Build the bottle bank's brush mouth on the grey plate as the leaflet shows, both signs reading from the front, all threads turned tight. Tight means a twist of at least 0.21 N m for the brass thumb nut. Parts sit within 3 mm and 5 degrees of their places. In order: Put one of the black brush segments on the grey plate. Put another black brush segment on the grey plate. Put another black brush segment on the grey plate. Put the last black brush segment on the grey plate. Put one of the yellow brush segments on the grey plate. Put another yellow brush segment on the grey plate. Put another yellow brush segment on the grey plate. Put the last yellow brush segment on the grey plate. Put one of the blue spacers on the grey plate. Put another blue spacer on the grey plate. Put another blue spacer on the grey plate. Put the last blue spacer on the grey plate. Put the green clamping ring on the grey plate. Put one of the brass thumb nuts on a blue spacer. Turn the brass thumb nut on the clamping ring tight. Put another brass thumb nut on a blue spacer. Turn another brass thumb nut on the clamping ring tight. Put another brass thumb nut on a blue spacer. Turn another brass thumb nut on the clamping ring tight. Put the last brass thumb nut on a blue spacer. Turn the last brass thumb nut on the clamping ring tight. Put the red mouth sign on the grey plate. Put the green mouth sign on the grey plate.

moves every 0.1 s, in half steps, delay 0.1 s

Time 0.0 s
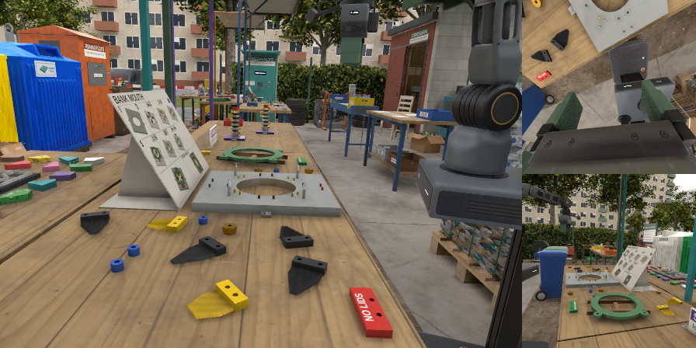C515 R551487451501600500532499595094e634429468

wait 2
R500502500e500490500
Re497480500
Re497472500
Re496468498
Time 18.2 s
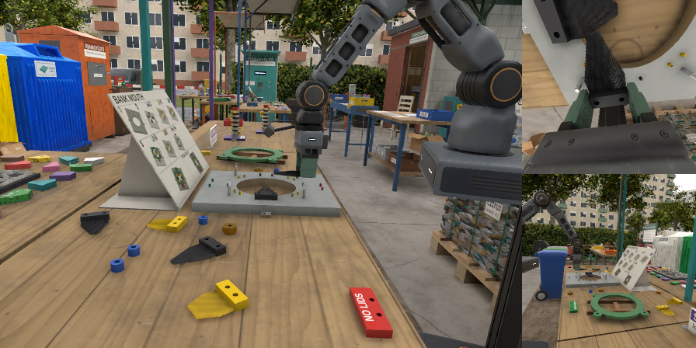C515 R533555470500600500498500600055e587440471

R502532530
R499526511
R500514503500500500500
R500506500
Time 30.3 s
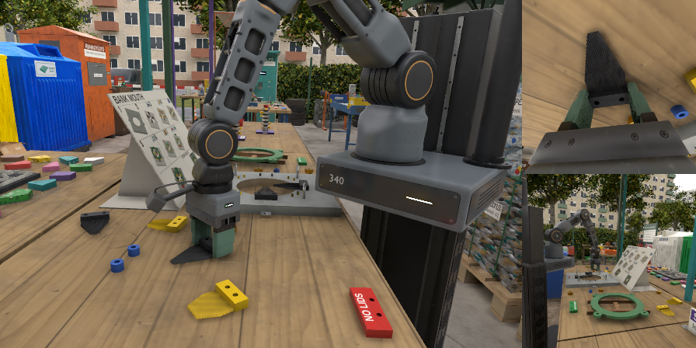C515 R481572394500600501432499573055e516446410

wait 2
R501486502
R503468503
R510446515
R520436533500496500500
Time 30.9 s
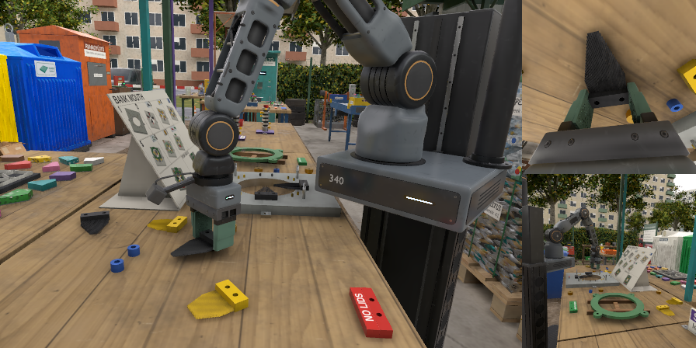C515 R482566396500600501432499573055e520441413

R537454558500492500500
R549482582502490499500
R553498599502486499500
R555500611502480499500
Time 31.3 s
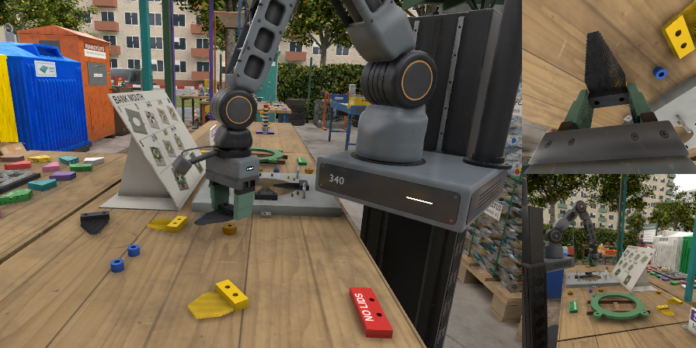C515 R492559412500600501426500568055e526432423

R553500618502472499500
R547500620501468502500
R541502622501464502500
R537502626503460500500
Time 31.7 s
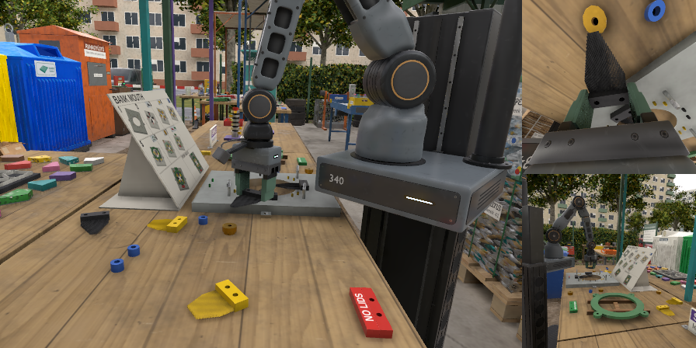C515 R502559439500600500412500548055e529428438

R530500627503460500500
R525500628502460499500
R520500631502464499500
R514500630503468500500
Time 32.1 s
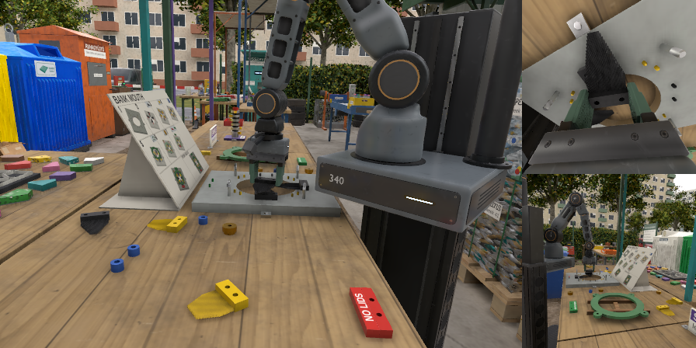C515 R508560466499600500402500521055e533429455

R508500630503474500500
R503500626503480497500
R497500613502486499500
R495504593502490499500
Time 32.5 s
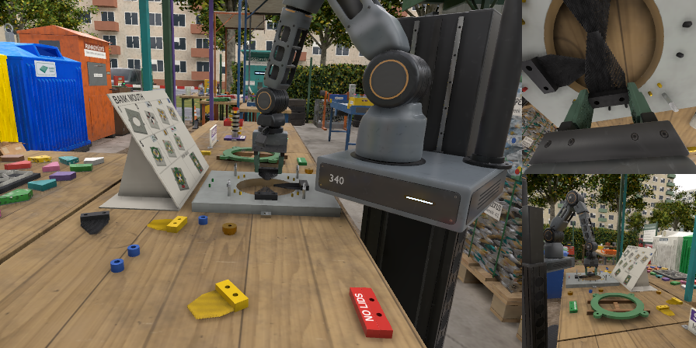C515 R509560493500600500400500505055e536432469

R495508562503494500500
R495508534
R496506514
R498504504500500500500
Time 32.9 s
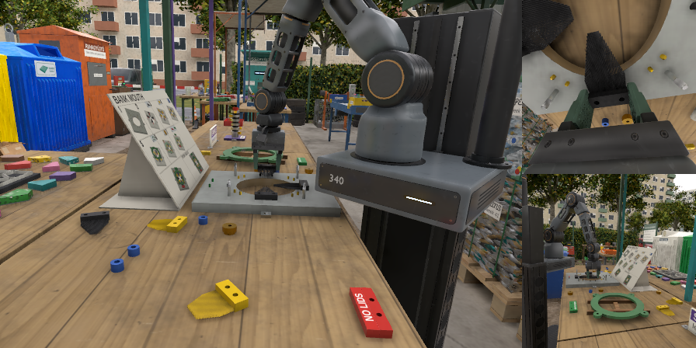C515 R508561502500600501400499502055e536435474

hold
hold
R500500500
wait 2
R500502500
R500506500
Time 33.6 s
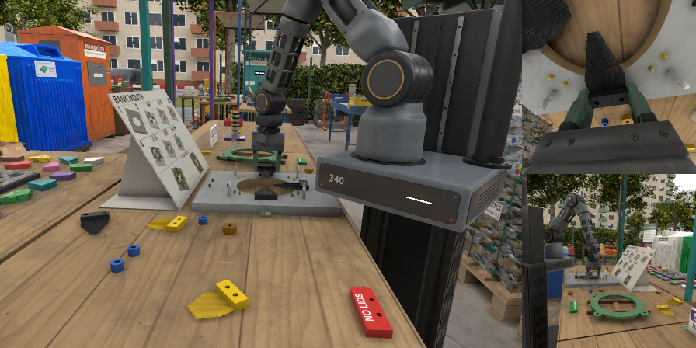C515 R508562502499600501400499502055e535436474

R499508498
R499508498
R500508500
R500508500
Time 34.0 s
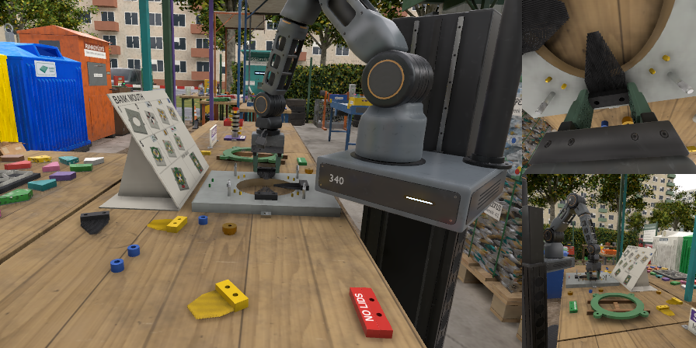C515 R508564502499600501400499502055e534437475

R500510500
R500510500
R500508500
R500508500
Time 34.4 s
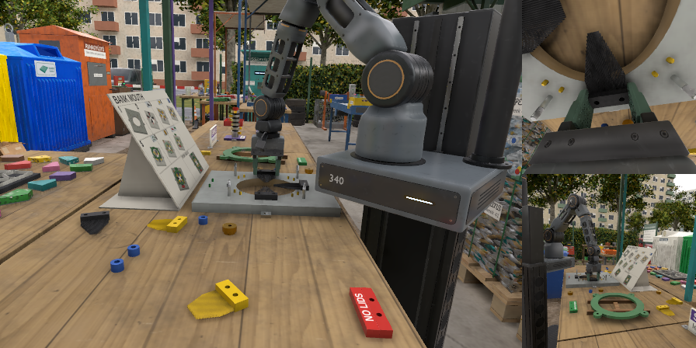C515 R508566502499600501400499502055e533438476

R500508500
hold
hold
R500500500
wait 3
R500500500500500500510
R500500500500500500508
hold
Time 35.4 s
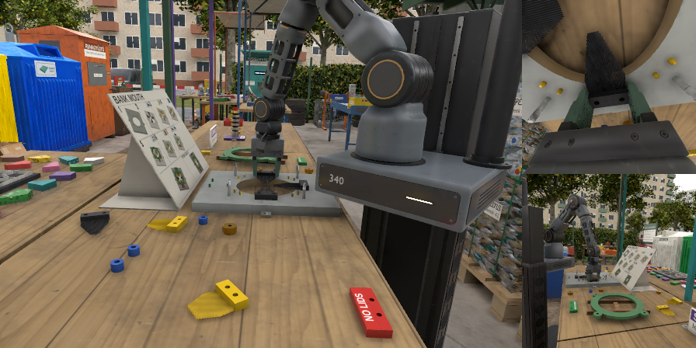C515 R508566502499600501400499502055e533439476

hold
hold
hold
hold
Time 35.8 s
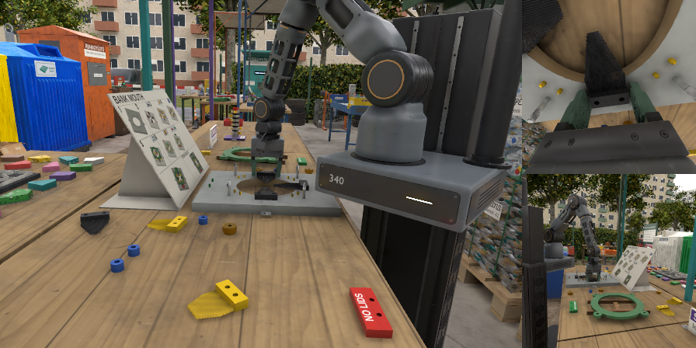C515 R508566502499600501400499502063e533439476

hold
R502484499
R500464497500500500507
R501432492500502500500
R500410482500506500500
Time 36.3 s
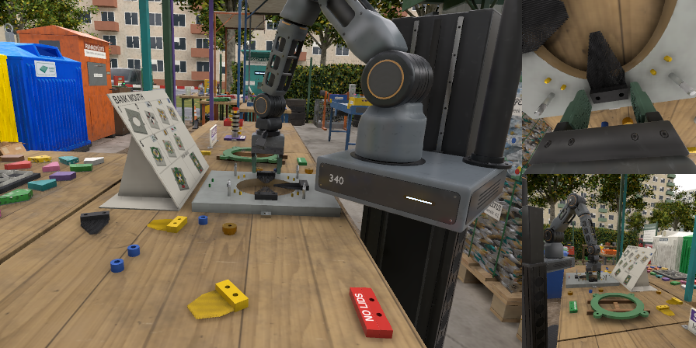C515 R508561501500600501400500502063e537433472

R495414454500518500500
R489432425497532500500
R481462398496548501500
R474488377496564501500
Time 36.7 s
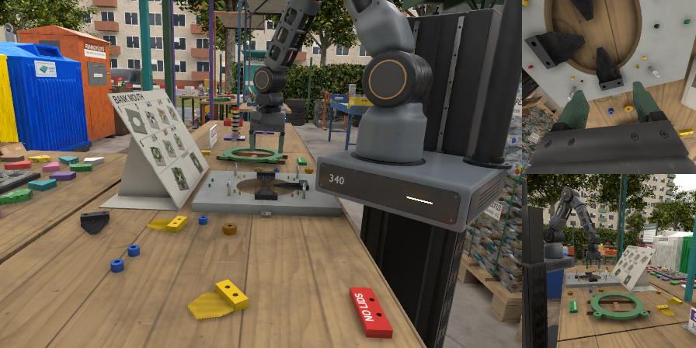C515 R506544489499600501402499521070e545423457

R465500370494572502500
R455502370493578504500
R446502375491580505500
R433500381491580508500
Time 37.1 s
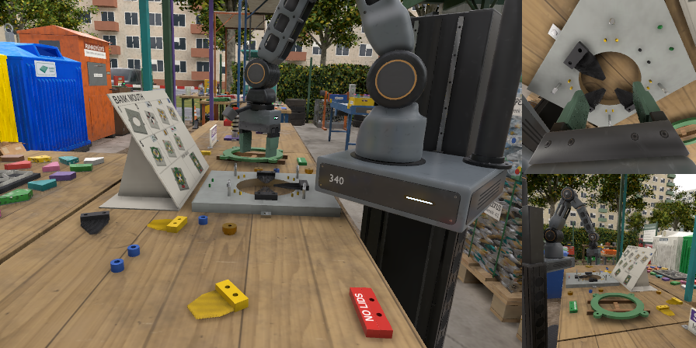C515 R498543461497600498428499569070e543422446

R420500387492580509500
R409502396493580511500
R395500411496582514500
R385500424496580514500
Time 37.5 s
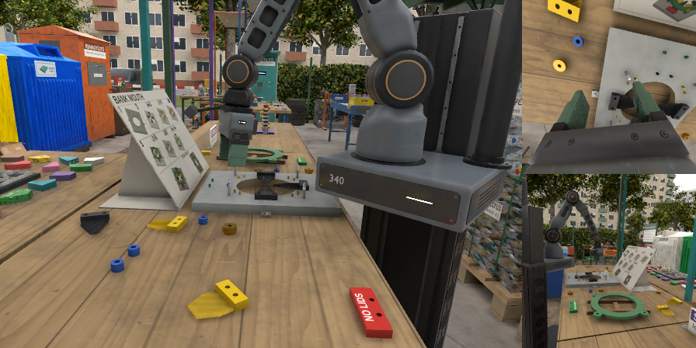C515 R480543438489599499480499598070e535425436

R379500438498580513500
R372500452499580511500
R366500467501580510500
R367500480502580509500
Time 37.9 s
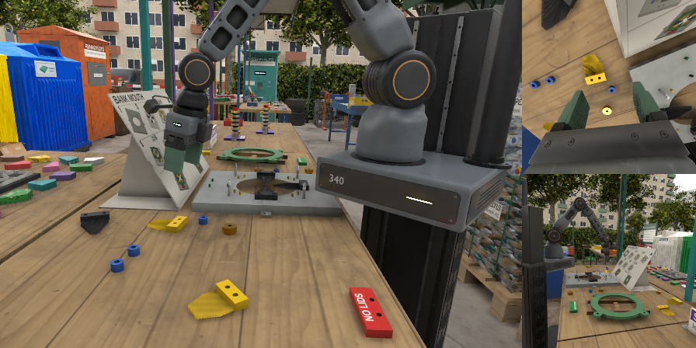C515 R454543426483598508540499592070e520436429

R373500490502574506500
R378502496504566505500
R392512503503556503500
R406526507501544502500
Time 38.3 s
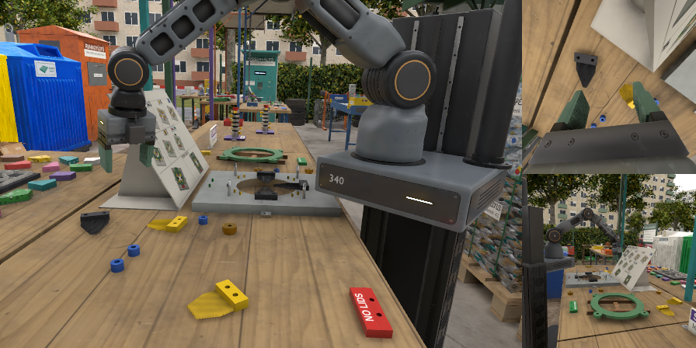C515 R424544424488597520584499555070e505456426

R424546510501534502500
R448580507501520502500
R471594503500510503500
R487572503500504503500
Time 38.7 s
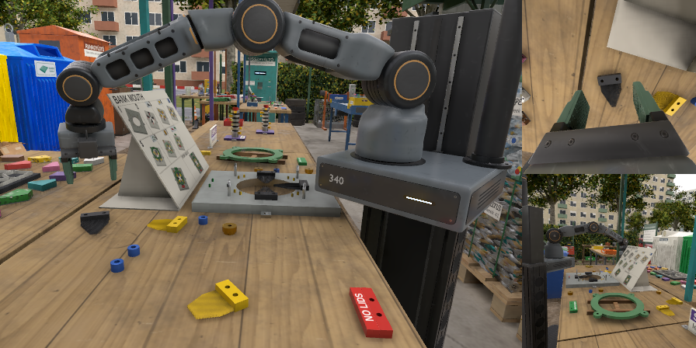C515 R413556425492597523592498540070e496481425

R496542501
R498520501
R500510500
R500504500
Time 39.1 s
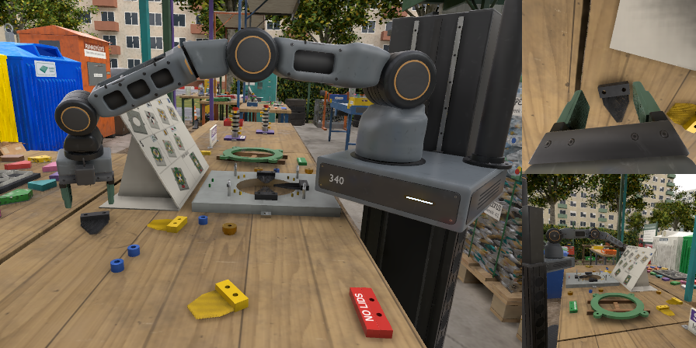C515 R412564425491597523592500539070e495486425

hold
hold
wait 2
R503502500
R508506501500502500500
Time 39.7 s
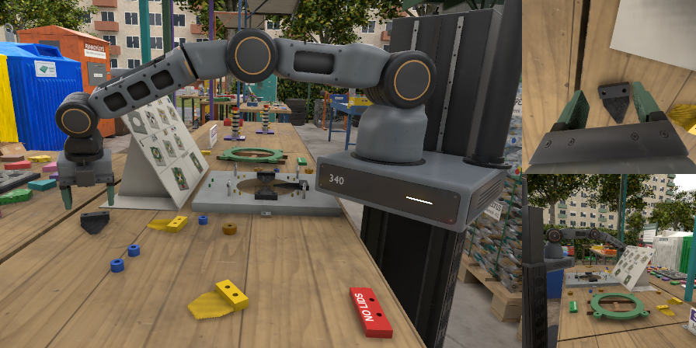C515 R412564425491597523592500539070e495485425

R508512501
R507520499
R506526500
R503528500
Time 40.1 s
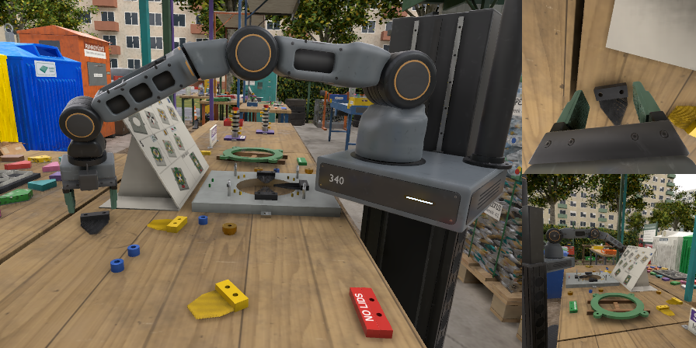C515 R414568425491597523593500538070e495486425

R500520500
R500514500
hold
hold
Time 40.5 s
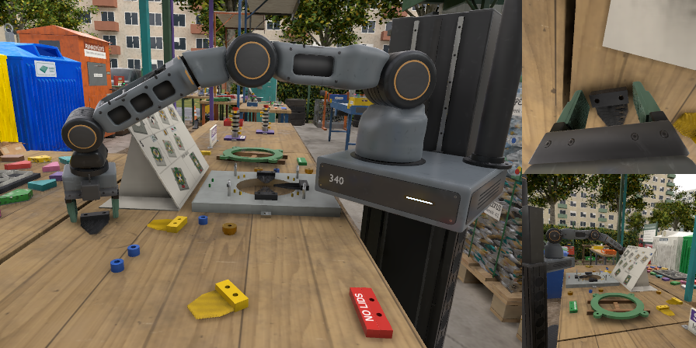C515 R414572425491597523593500538070e495488425

R498500501500500500476
hold
hold
hold
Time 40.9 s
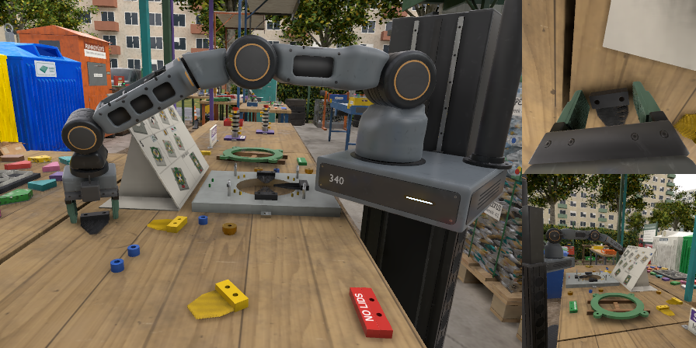C515 R414572425491597523593500538070e495489425

hold
hold
hold
hold
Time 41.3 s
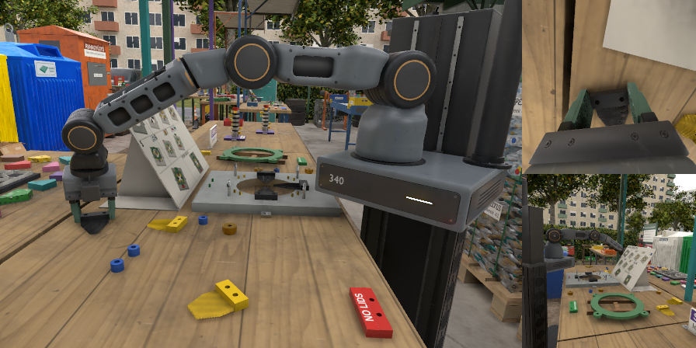C515 R414572425491597523593500538055e495489425

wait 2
R502482499
R505458496500498500500
R517426486500488500500
R536406472500476500500
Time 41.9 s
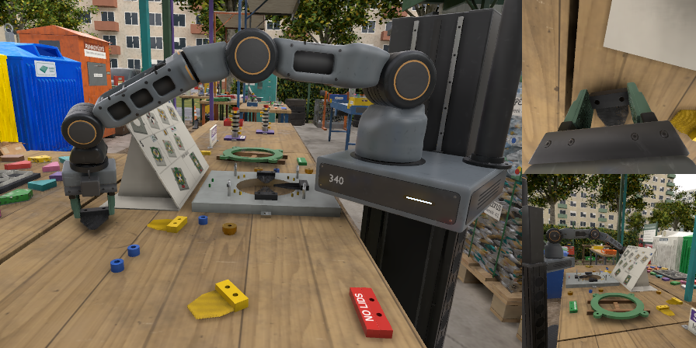C515 R415566425490597523592500540055e496478425

R562420452500458500500
R584450439502440499500
R598476427502428499500
R606492420502422499500
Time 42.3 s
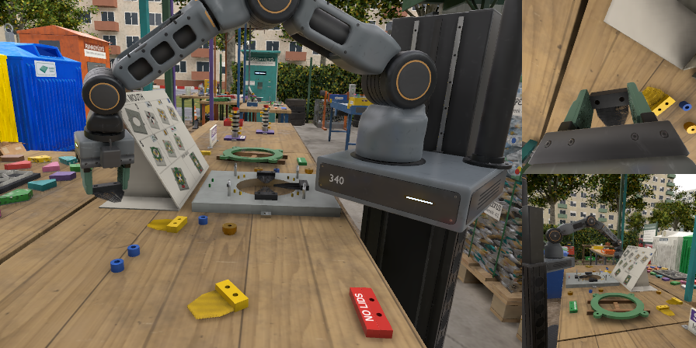C515 R429551413482597518571500570055e508452420

R596500428500430500500
R577502442499446498500
R548502464500468497500
R523502481500484500500
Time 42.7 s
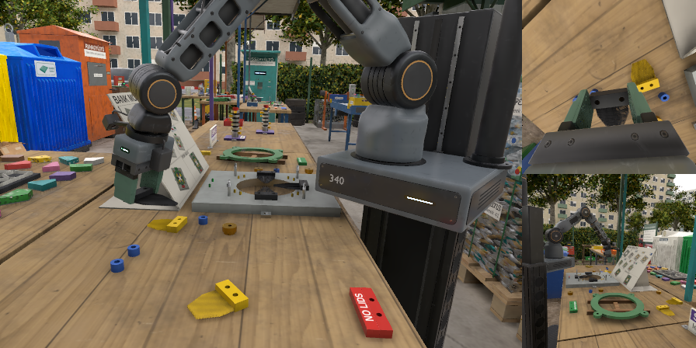C515 R449550399476597508532499595055e518442416

R506502492500494500500
hold
hold
hold
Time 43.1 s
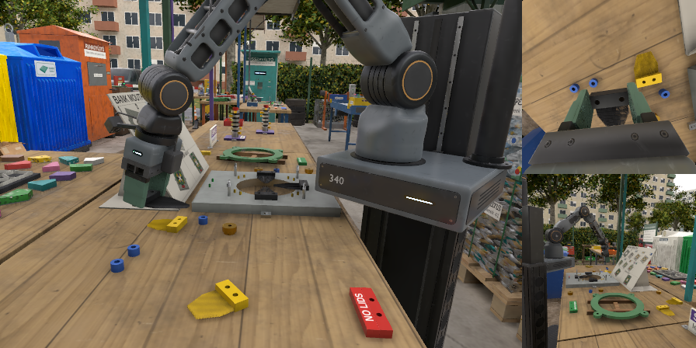C515 R450551398476597508528499596055e518441416

B498500502
B491500508
B481500518
B471499529
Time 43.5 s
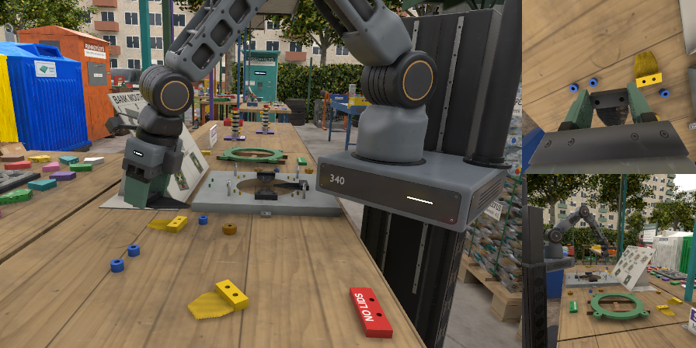C515 R452551398476597507526499596055e521441417

R503498500 B461499539
B453498546
B446497552
R503498500 B440497557
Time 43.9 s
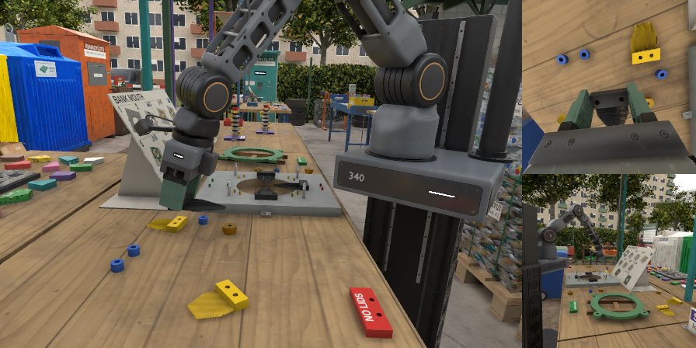C515 R472551395475597504514499599055e540441424

B436497558
B434496561
B434496563
B435496560
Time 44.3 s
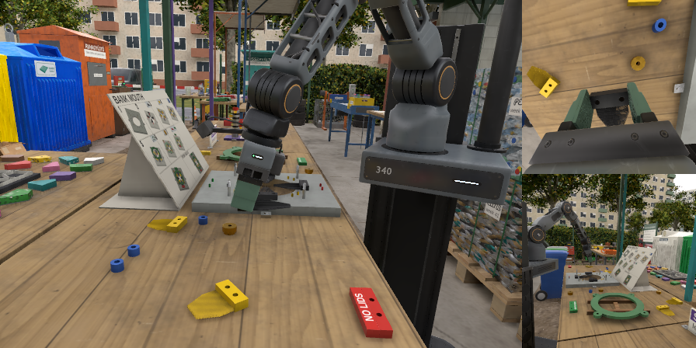C515 R503551397475597500495499600055e564441438

B439497556
B443497552
B449497547
B457498540
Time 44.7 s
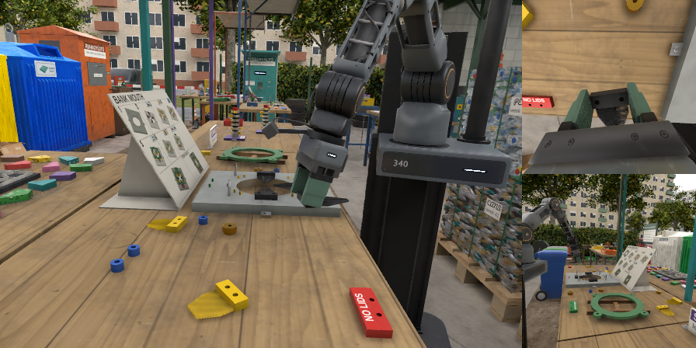C515 R529551405475597495478499598055e582441454

B467498530
R496502498 B476499521
B486499512
B494499501
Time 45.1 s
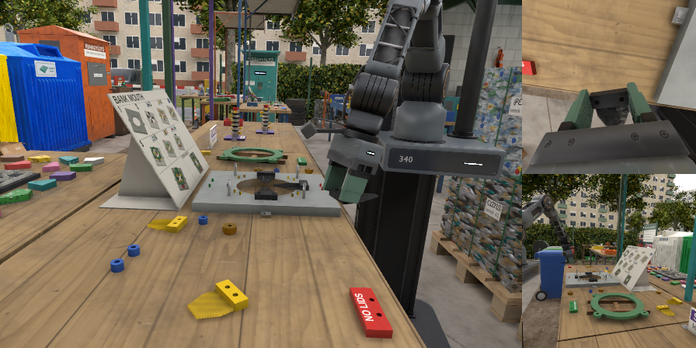C515 R542550411476597493469499595055e589441463

R499502498 B495499491
B489499478
R498498504 B480500464
B473500450
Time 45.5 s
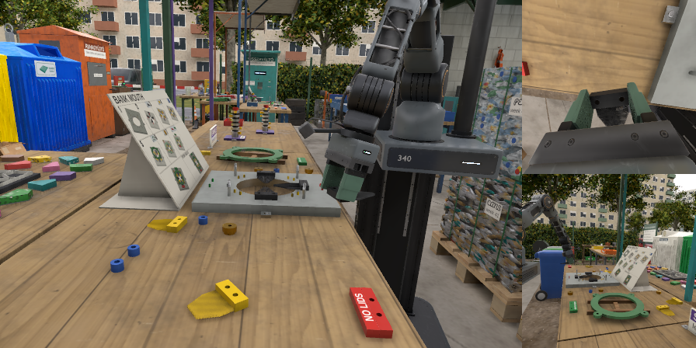C515 R539551417476597494473499596055e586441470

B468501439
R498500501 B464502430
B461503424
B458503421
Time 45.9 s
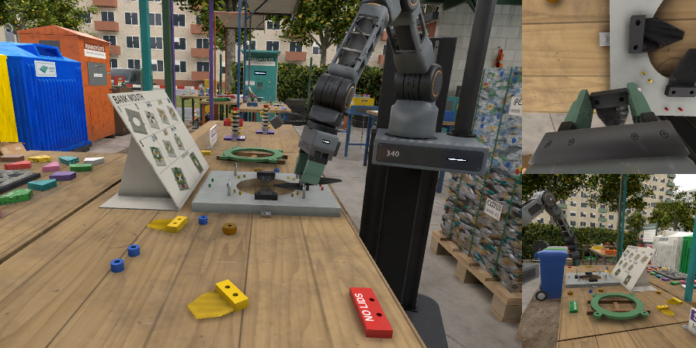C515 R524551449475597498491499600055e580441493

R501498502 B457503421
B458503422
B461503426
B464503433
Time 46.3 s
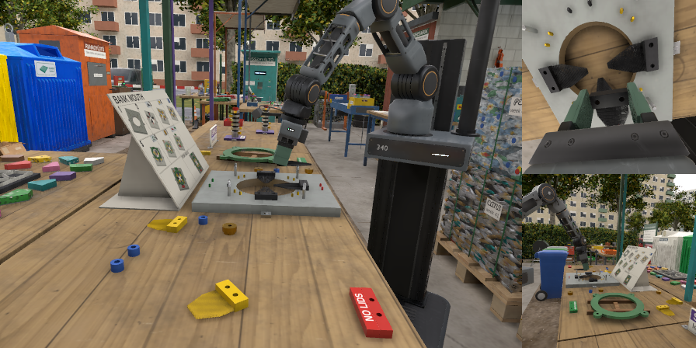C515 R515551492475597504514499599055e580441522

B468503442
B474502453
R500500497 B481502467
B488501480
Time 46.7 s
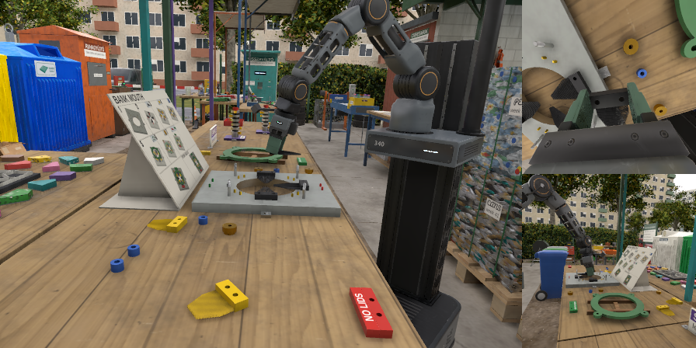C515 R514551525476597508531500595055e583441540

R500500497 B495501492
R499500496 B505501494
B516501483
R499502498 B527500466
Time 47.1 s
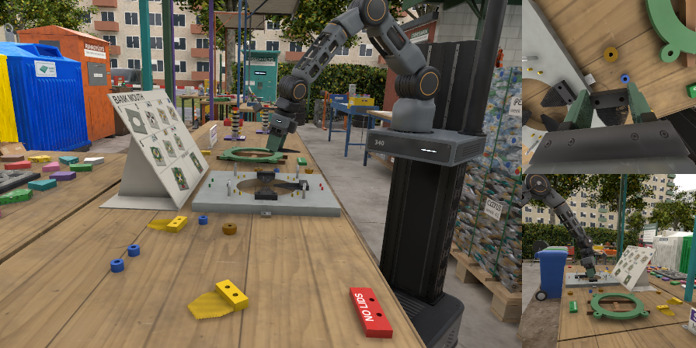C515 R512550527476597509534499594055e581441541

R498502501 B536499451
R497502503 B544499442
B551498435
B557497427
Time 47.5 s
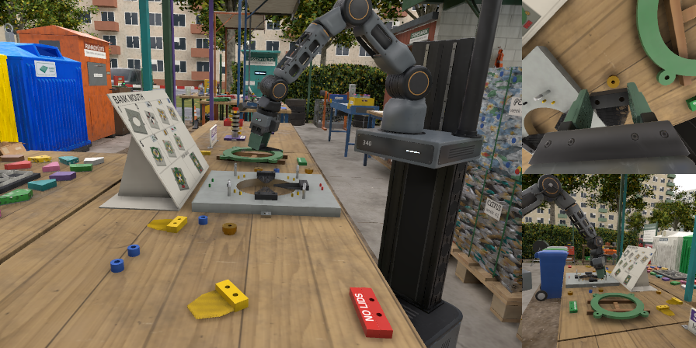C515 R495551537478597512546499589055e562441541

R498500501 B560496422
B560496423
B559496425
B556496429
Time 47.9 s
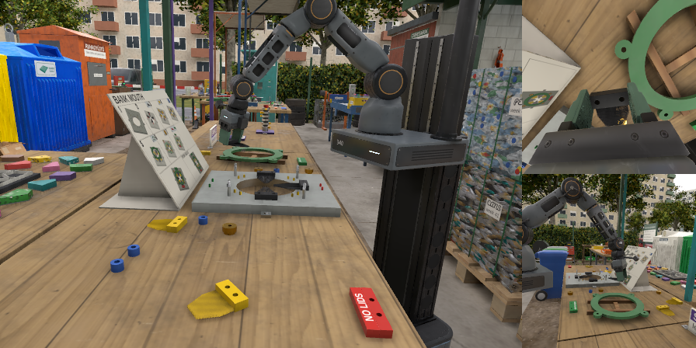C515 R470551557481597517565499576055e536441546

B551496436
B544497445
B535498458
B525498470
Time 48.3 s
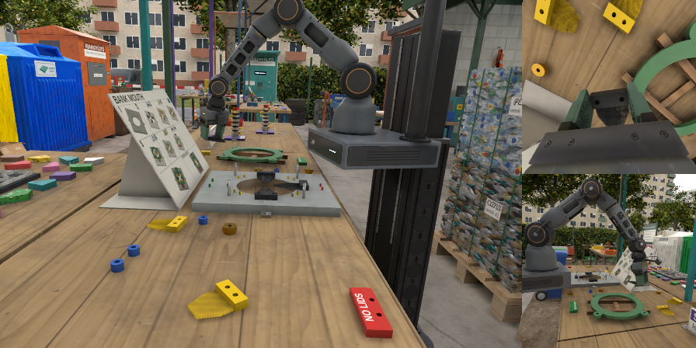C515 R453551579485597520579499561055e518441554

R502498499 B515499483
R502498496
hold
hold
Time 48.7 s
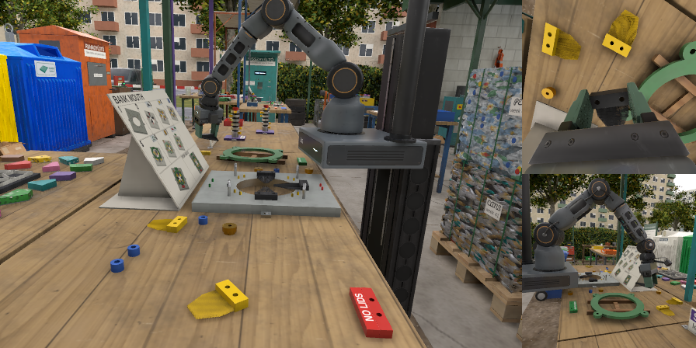C515 R450551583486597521581499559055e515441555

hold
hold
hold
R502500493 B500500500
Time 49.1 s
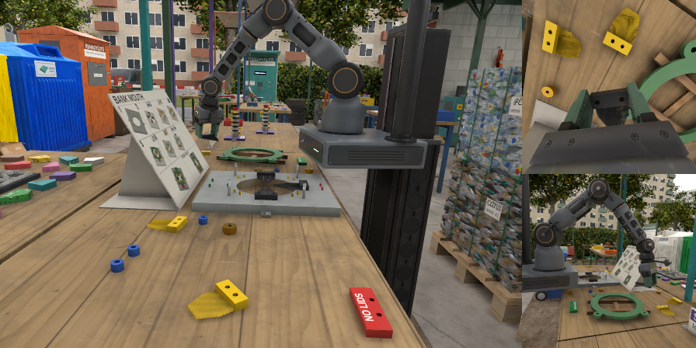C515 R451551582486597521581499559055e515441555

R504500483500498500500
R510500460500494500500
R519500433500492500500
R526500404500486500500
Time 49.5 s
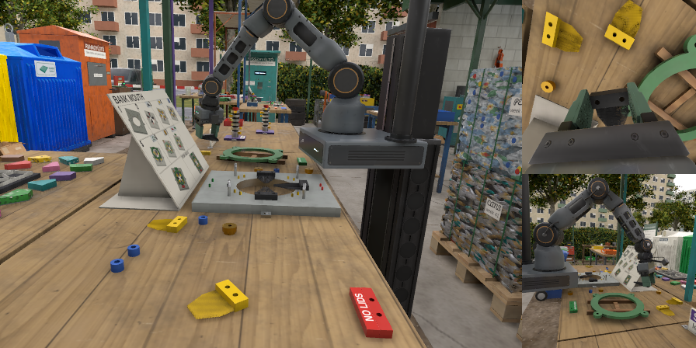C515 R452551576485597520579499561055e516439551

R530500385500480500500
R535500375500472500500
R536500372499466498500
R536500372499460498500
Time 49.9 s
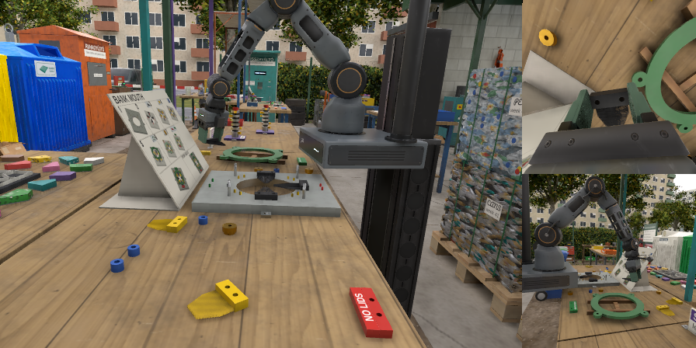C515 R460551551482597518567499574055e521434538

R536502372499456498500
R536502369497454500500
R536500369500452500500
R534500371500456500500
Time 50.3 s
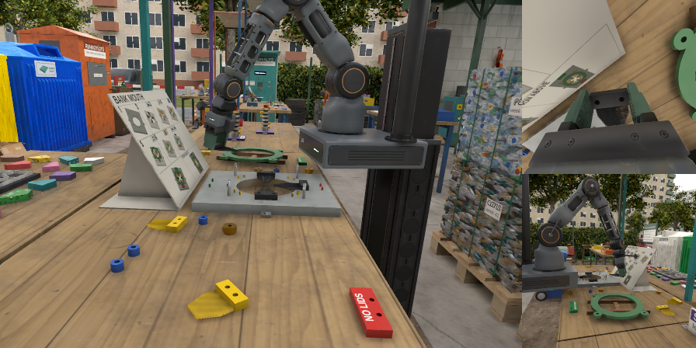C515 R468551522477597511539499592055e526431526

R534500371499460498500
R536502372499466498500
R535502375499472498500
R531508389497480500500
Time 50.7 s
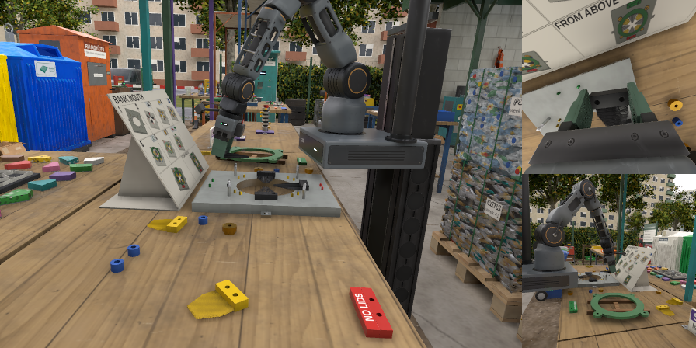C515 R475551495475597504512498599055e530432514

R526518407497486500500
R518532438500492500500
R508542467500496500500
R501534486
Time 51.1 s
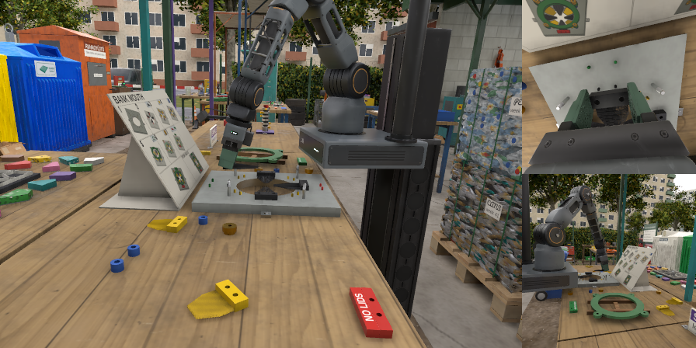C515 R481556477475597502503499600055e529437505

R500518497
R500508500
R500504500
hold
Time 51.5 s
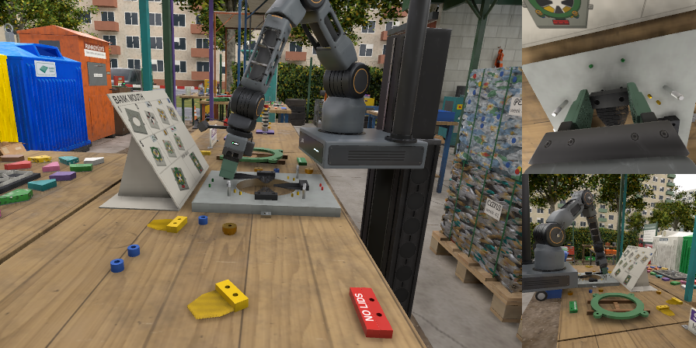C515 R481560476475597501502499600055e528438503

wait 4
R500502503
R500506503
R501510504
R500510503
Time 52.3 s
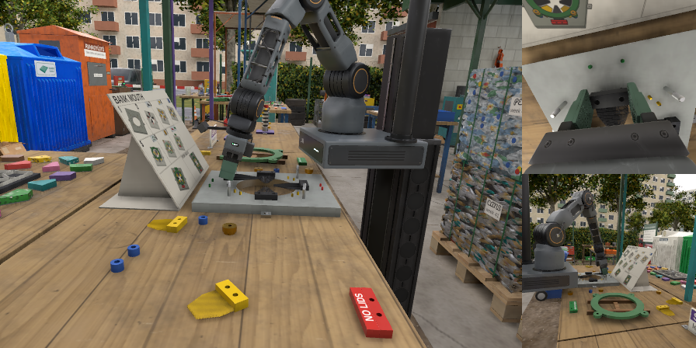C515 R481561477475597501502499600055e527439503

R500510503
R500510503
R501510502
R500510500
